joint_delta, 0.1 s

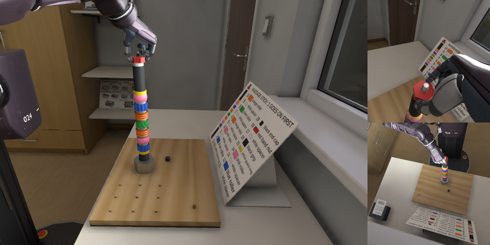R joints 135 46 -103 110 115 -56 52, 438 -36 387, -15 39 -91, 93 36 0, 20, tips 12 16 104, 13 62 105, 6 36 62, -8 33 55, -18 33 50. Torso joints 536. Base. Camera 450 -653 472, 17 90 -41, 98 -17 2

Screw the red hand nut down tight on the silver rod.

R485501513487521494456495t500503500i500495500m500500500r499500500l500500500 B500500500
